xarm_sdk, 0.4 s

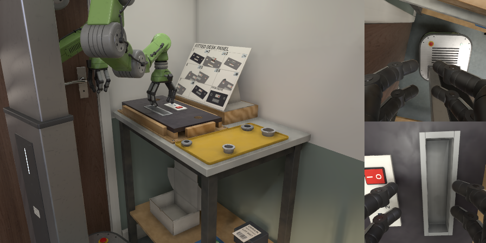R 424 -35 96, 0 0 -100, -97 26 0, 66, tips 18 -40 146, 18 41 148, -18 42 148, -18 -40 146. L 242 179 154, 0 0 -100, 0 -100 0, 16, tips 18 16 146, 18 -16 147, -18 -16 147, -18 16 147. Base. Camera -515 -1011 448, 70 64 -32, 67 -74 -1
right.set_servo_cartesian([424.4, -35.5, 95.6, 180.0, 0.1, -105.0])
right.set_gripper_position(444)
right.move_thumb(18.4, -40.5, 146.5)
right.move_index(18.4, 41.4, 147.9)
right.move_middle(-18.4, 41.6, 148.1)
right.move_ring(-18.4, -40.3, 146.3)
left.set_servo_cartesian([242.3, 179.0, 154.2, 180.0, 0.1, 0.0])
left.set_gripper_position(111)
left.move_thumb(18.4, 16.2, 146.2)
left.move_index(18.4, -16.2, 146.6)
left.move_middle(-18.4, -16.2, 146.6)
left.move_ring(-18.4, 16.2, 146.7)
base.move(0.0, 0.0, 0.0)

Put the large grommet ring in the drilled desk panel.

right.set_servo_cartesian([458.6, -145.6, 104.5, 179.9, 0.2, -121.3])
right.set_gripper_position(437)
right.move_thumb(18.4, -40.9, 146.5)
right.move_index(18.4, 41.1, 147.0)
right.move_middle(-18.4, 41.2, 147.1)
right.move_ring(-18.4, -41.0, 146.3)
left.set_servo_cartesian([241.2, 178.0, 154.6, 180.1, 0.0, 0.0])
left.set_gripper_position(114)
left.move_index(18.4, -16.5, 146.7)
left.move_middle(-18.4, -16.5, 146.8)
left.move_ring(-18.4, 16.6, 146.8)
base.move(-0.1, -0.1, 0.0)
